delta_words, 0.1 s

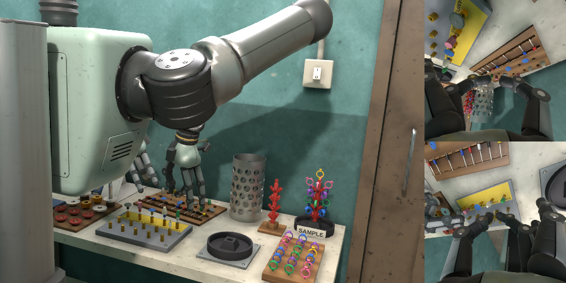R -79 371 1030, -17 97 15, 76 23 -61, 2, tips 0 -12 145, 23 78 145, 0 8 147, -23 78 146. L -172 390 1169, 44 89 5, -18 3 98, 12, tips 0 16 128, 23 -102 129, 0 -14 131, -23 -102 129. Base. Camera 500, 1 22 98, 100 -5 0

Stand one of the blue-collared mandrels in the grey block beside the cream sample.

R left 23 down 19 near 16 tipnear 8 cw 8 tipright 8 close 2t500510495i500500500m500486493r500500500 L left 4 down 16 away 23 tipnear 3 ccw 14 tipleft 8t500500500i500500501m500499500r500500500 B500500500
